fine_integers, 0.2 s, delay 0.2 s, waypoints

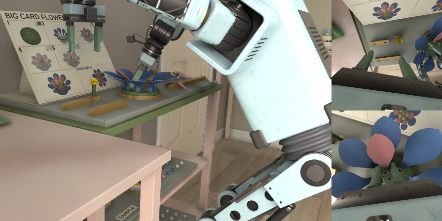R 461 67 856, 40 25 -88, 53 -85 0, 25. L 484 292 991, 0 0 -100, -36 -93 0, 71. Base. Camera -219 1121 1085, 44 -86 -25, -88 -47 5
46094,6722,85606,-28141,-7991,-6997,2451,48441,29159,99086,30841,-5825,-71,7118,0,0,0

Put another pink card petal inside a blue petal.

44674,5884,88952,-28130,-7981,-7006,2451,48519,29119,99088,30842,-5825,-70,7118,-22,16,1
